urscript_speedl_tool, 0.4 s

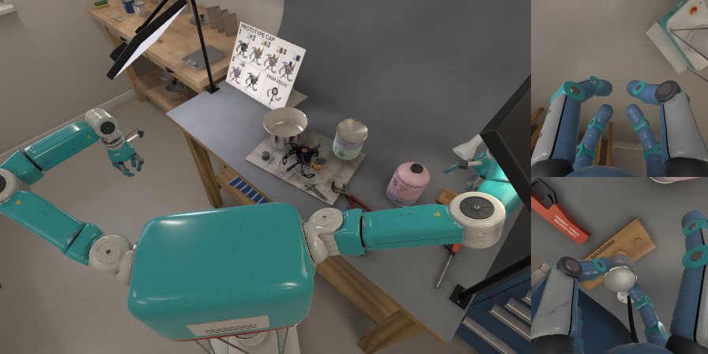R 612 725 513, 1 100 2, 63 -2 78, 28, tips 0 -20 123, 78 0 120, 0 22 123, -77 0 121. L -506 742 625, 0 100 0, 99 0 11, 25, tips 0 19 123, 19 0 123, 0 -19 123, -19 0 123. Base. Camera 1737, -4 79 61, 100 5 0

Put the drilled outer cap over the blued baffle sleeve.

speedl(in_tool([0.215, -0.079, -0.106, 0.01, 0.01, -0.67]), a=5) # right
rq_move(228) # right
set_thumb([0.000, 0.000, 0.000]) # right
set_index([-0.004, 0.000, 0.002]) # right
set_middle([0.000, 0.000, 0.000]) # right
set_ring([0.000, 0.000, 0.000]) # right
speedl(in_tool([0.000, 0.000, 0.000, 0.00, 0.00, 0.00]), a=5) # left
rq_move(203) # left
set_thumb([0.000, 0.000, 0.000]) # left
set_index([0.000, 0.000, 0.000]) # left
set_middle([0.000, 0.000, 0.000]) # left
set_ring([0.000, 0.000, 0.000]) # left
set_base([0.000, 0.000, 0.000])
